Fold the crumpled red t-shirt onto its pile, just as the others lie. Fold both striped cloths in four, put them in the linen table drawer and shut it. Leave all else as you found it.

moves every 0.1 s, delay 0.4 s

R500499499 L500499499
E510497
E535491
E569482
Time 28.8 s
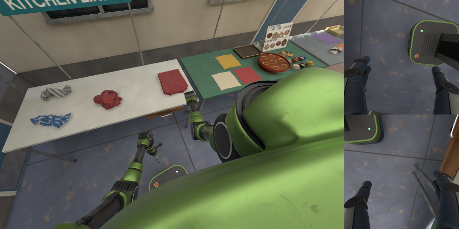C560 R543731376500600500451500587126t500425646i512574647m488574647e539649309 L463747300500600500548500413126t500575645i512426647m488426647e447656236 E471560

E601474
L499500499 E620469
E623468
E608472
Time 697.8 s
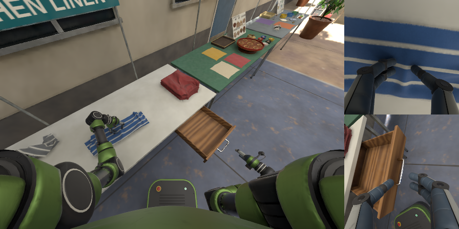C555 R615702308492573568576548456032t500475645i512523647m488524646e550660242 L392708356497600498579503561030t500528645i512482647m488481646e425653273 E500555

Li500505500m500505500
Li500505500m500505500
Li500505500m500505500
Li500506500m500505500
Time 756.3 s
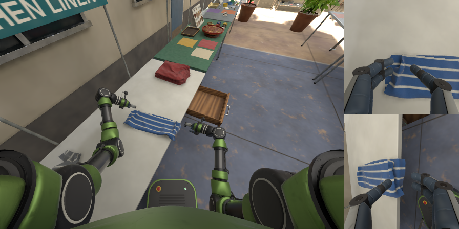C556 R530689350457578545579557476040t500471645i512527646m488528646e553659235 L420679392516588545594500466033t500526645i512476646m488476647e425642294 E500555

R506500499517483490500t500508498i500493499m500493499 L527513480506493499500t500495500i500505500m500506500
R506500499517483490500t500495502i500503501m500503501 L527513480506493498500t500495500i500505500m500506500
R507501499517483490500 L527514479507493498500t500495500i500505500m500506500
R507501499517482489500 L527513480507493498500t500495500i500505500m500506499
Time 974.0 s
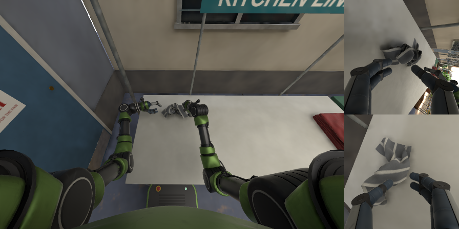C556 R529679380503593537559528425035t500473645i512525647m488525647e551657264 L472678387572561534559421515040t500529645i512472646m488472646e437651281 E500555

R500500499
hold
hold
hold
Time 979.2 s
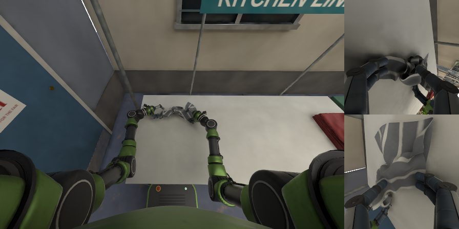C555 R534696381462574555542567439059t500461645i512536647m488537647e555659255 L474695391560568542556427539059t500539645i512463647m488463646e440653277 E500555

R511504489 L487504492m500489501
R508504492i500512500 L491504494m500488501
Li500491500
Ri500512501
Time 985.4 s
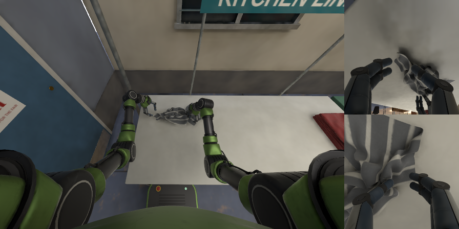C556 R539694373503600497570496429033t500475645i512524647m488524647e553653277 L460688386535593489556489582040t500529645i512472647m488472646e439646292 E500555

R500503498 L493499499495485491500
R500503498 L497502499496489493500
R500503498 L501504499498493496500
R500504499 L504507498499496498500
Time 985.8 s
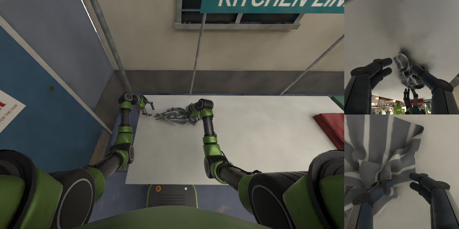C556 R539695373503600497570496429033t500475645i512524647m488524647e553653276 L457688386547588491537489592040t500529645i512472647m488472646e437647289 E500555

R500504499 L505508498
R500505499 L506509498
R500505499 L507509498
R500505499 L507510498
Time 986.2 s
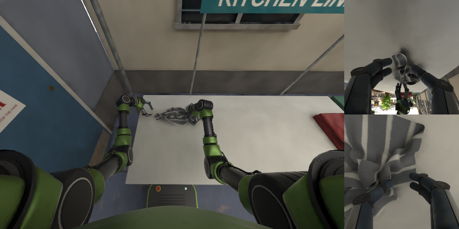C556 R539696372503600497570496429033t500475645i512524647m488524647e553654276 L456688386556583494523491597040t500529645i512472647m488472646e436648287 E500555

R500504499 L507510499
R500504499 L507510499
R500505499 L507509498
R500505499 L506509498
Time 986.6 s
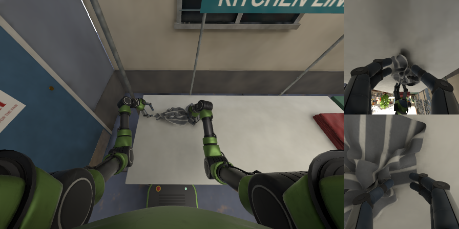C556 R539698372503600497570496429033t500475645i512524647m488524647e553654276 L458691386556583495521492597040t500529645i512472647m488472646e437649286 E500555

R500505499 L506509498
R500505499 L506509499
R500505499 L507509499
R501506498 L506508499
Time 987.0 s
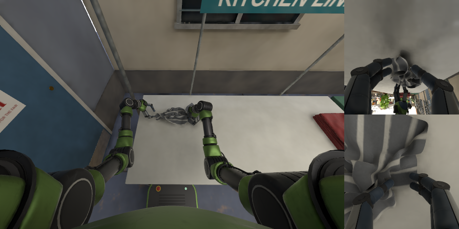C556 R539700372503600497570496429033t500475645i512524647m488524647e553654275 L460694386556583495522492597040t500529645i512472647m488472646e438649286 E500555

R501506498 L505506499
hold
hold
hold
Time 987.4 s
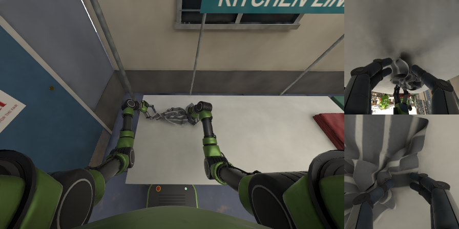C556 R539701373502600497570496428032t500475645i512524647m488524647e553654276 L462697386556583495522491597040t500529645i512472647m488472646e438649286 E500555

hold
Rt500498502
hold
Rt500497502 L501500500499501500500
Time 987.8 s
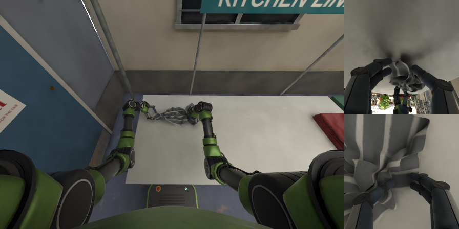C556 R539701373502600498570497428031t500476645i512524647m488524647e553654276 L463699386556583495522491597040t500529645i512472647m488472646e439649286 E500555

L501500500498502501500
L501501500495504501500
Rt500496501 L501501500493505502500
L501501500490507502500
L501501500489508503500
L501502500489508503500
Rt500496502 L501502500490508503500
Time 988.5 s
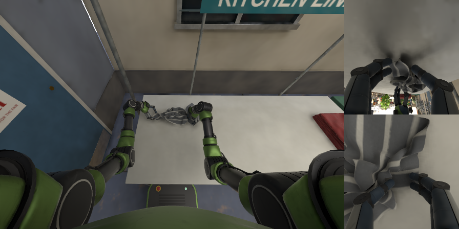C556 R539701373502600498570498429031t500476645i512524647m488524647e553654276 L463699386556583492523493597040t500529645i512472647m488472646e439649287 E500555

R501505498 L501501500492506502500
L501500499494505501500
Rt500495502
hold
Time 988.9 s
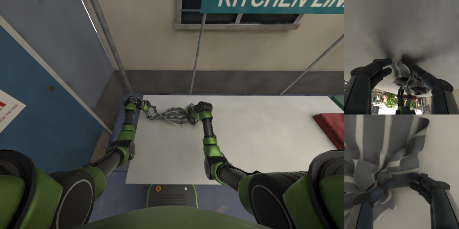C556 R539701373502600498570497429032t500476645i512524647m488524647e553654276 L463700386552582479531505595040t500529645i512472646m488472646e438644295 E500555

hold
hold
Rt500502501i500496500m500496500 Lt500496500i500504500m500504500
Rt500505500i500495500m500495500 Li500505500m500505500
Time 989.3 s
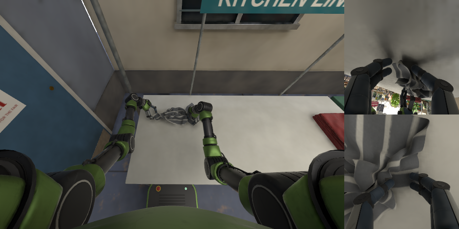C556 R539701373502600498570497429032t500476646i512524647m488524647e553654276 L463700385550581470536512592040t500529645i512472646m488472646e438640301 E500555

Rt500506500i500495500m500495500 Lt500496500i500505500
Rt500501500i500495500m500495500 L500499500t500496500i500505500m500505500
Ri500495500m500495500 Lt500496500i500505500m500505500
Ri500495500m500495500 Lt500496500i500505500m500505500
Ri500495500m500495500 Lt500496500i500505500m500505500
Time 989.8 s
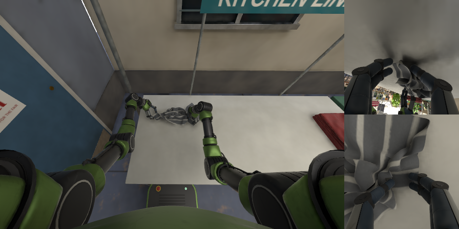C556 R539701373502600498570498429027t500477646i512521647m488522647e553654276 L463700385549581469537513592035t500526645i512475646m488475646e438639301 E500555

Ri500495500m500495500 Lt500496500i500505500m500505500
Ri500495500m500495500 Lt500496500i500505500m500505500
Ri500495500m500495500 Lt500496500i500505500m500505500
Ri500494500m500495500 Lt500496500i500505500m500505500
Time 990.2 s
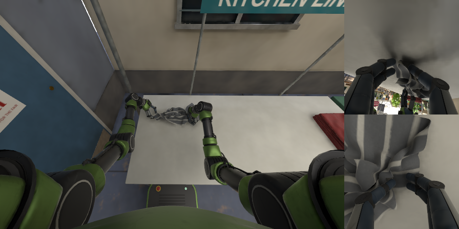C556 R539701373502600498570497429020t500478645i512516647m488516647e553654276 L463700385549581469537513592024t500522645i512480646m488480646e438639301 E500555

Ri500494500m500495500 Lt500496500i500505500m500505500
Ri500494499m500495500 Lt500496500i500505500m500505500
Ri500493499m500495500 Lt500496500i500506500m500505500
Ri500493499m500495500 Lt500496500i500506499m500505500
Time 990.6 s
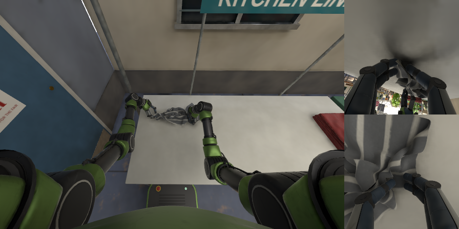C556 R539701373502600498570497428015t500478645i512511647m488510647e553654276 L463700385549581469537513592014t500517645i512485647m488486647e438639301 E500555

Ri500499499m500499499 Lt500496500i500507499m500505500
Rt500513496i500490495m500491495 Lt500496500i500507499m500505500
Rt500525489i500481490m500482490 Lt500496501m500505500
Rt500532483i500476485m500478486 Lt500495500i500506499
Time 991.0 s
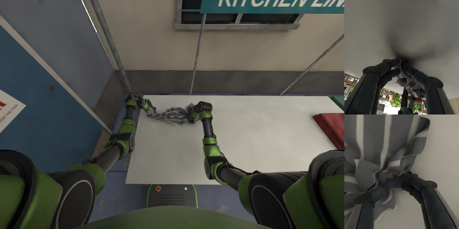C556 R539701373502600498570497428010t500478645i512506647m488505647e553654276 L463700385549581469537513592005t500512645i512489647m488492647e438639301 E500555

Rt500523487i500481488m500482489 Lt500494500i500507500
Rt500520489i500484490 Lt500497498i500502499m500505498
Lt500484492i500512494m500515493
Rt500492506i500506505m500506505 Lt500473483i500521488m500524487
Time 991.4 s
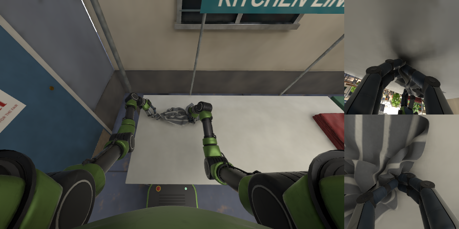C556 R539701373502600497570497428000t500488642i512497644m488496643e553654276 L463700385549581469537513592000t500509646i512493647m488495648e438639301 E500555

Rt500494506 Lt500466477i500527484m500530482
Rt500497504
Rt500500502
Rt500501502 Lt500469478
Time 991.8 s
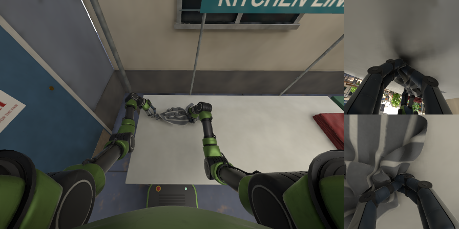C556 R539702373503600497570496429000t500492640i512494642m488494642e553654275 L463700385549581469537513592000t500507646i512495647m488495648e438639301 E500555

Rt500502501
Rt500503501
Rt500503501
Rt500504501m500501500
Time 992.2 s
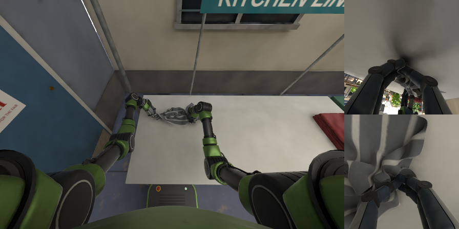C556 R539701373503600497570496429000t500491644i512498646m488498646e553654276 L463700385549581469537513592000t500504645i512498646m488497648e438639301 E500555

Rt500505500
Rt500505497i500496498m500496497
Rt500517490i500486493m500486492
Rt500527482i500478487m500477487
Rt500530479i500476485m500475485
Rt500528480
Rt500524482i500480487m500480486
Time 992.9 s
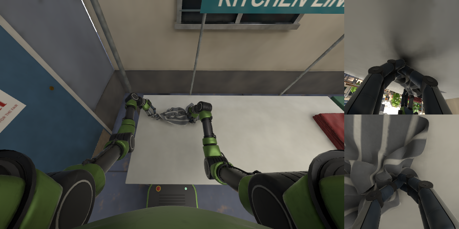C556 R539701373503600498570496429000t500495645i512500646m488500646e553654276 L463700385549581469537513592000t500504645i512498646m488497648e438639301 E500555

Rt500518487i500484490m500485490
R500498499i500486491 L500500498
R501497498 L500498498502499500500
hold
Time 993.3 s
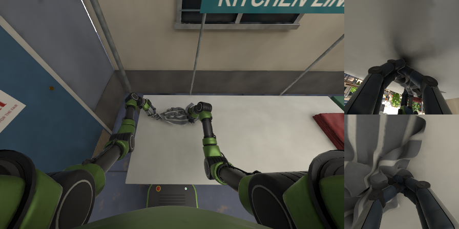C556 R539702372503600497570496429000t500507639i512491641m488491642e553654275 L463700385549581469537513592000t500504645i512498646m488497648e438639301 E500555

hold
R500498499 Lt500470479i500524486m500528483
Lt500474484i500520489m500524486
R500499499 Lt500480489i500515493m500519490
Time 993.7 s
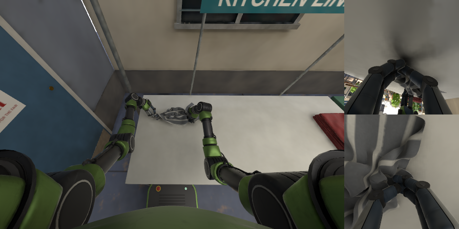C556 R539702372503600497570496429000t500507639i512491641m488490641e553654275 L463700385549582470536512592000t500504645i512498646m488497648e438640300 E500555

Lt500484492i500511495m500515493
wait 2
R502501498 Li500512494m500516492
R503502497
R506502495500499500500
R509501493501497500500
R512500491501496500500
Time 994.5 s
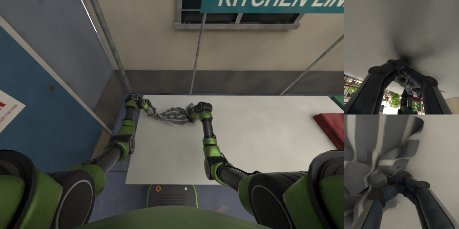C556 R539701372503600497570496429000t500507639i512491641m488490641e553654275 L463700385550582471536511593000t500505645i512498646m488497648e438640299 E500555

R513500489500495500500
R514500489500495500500
R514499489500495500500
R514499489500495500500
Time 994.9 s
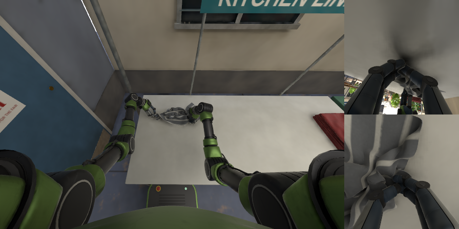C556 R541702371503600497571496429000t500507639i512491641m488490641e554654274 L463700385550582471536511593000t500505645i512498646m488497648e438640299 E500555

R514499489500496500500
R514499489500496500500
R514500489500495500500
R514500489500495500500
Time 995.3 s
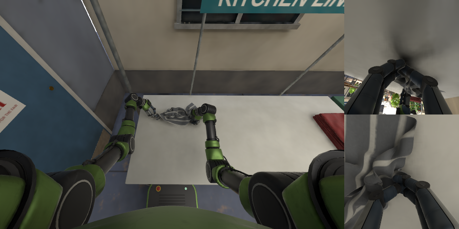C556 R545702368503600498574496433000t500507639i512491641m488490641e555655271 L463700385550582471536511593000t500505645i512498646m488497648e438640299 E500555

R514500489500495500500
R513499489500496500500
R512499490500496500500
R508499492
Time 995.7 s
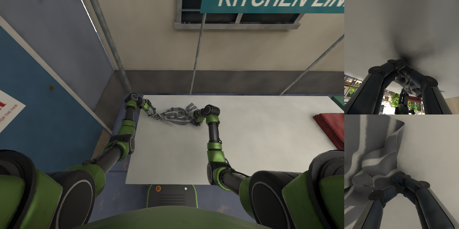C556 R549702365503600498577496437000t500507639i512491641m488490641e556656269 L463700385550582471536511593000t500505645i512498646m488497648e438640299 E500555

hold
R502500498
hold
hold
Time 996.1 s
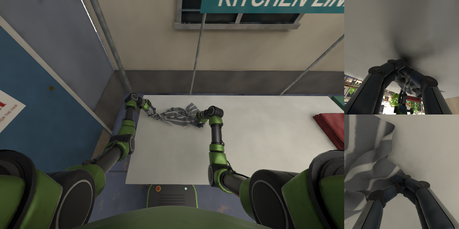C556 R553702362503600498580497441000t500507639i512491641m488490641e557656266 L463700385550582471536511593000t500505645i512498646m488497648e438640299 E500555

hold
hold
hold
R500498499
R500496499t500509493i500494495m500495495
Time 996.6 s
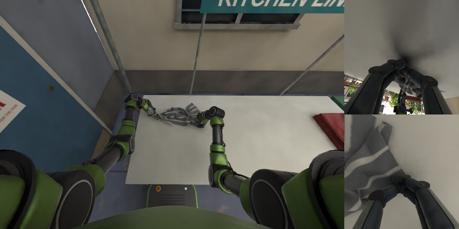C556 R555702361503600498581497442000t500507639i512491641m488490641e557657266 L463700385550582471536511593000t500505645i512498646m488497648e438640299 E500555

R500494499t500487503i500515503m500516503
R500492499t500470506i500532505m500527505
R500489499t500471506m500533506
R500488499t500472507i500528507m500532507
R500487499t500472507i500526506m500528507
R500488499m500512502
R499489500m500505500
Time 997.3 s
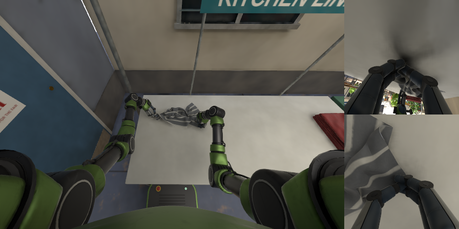C556 R555701361503600498581496442000t500503638i512495640m488495640e557657266 L463700385550582471536511593000t500505645i512498646m488497648e438640299 E500555

R499490500
R498491500
R499491500
R499491500
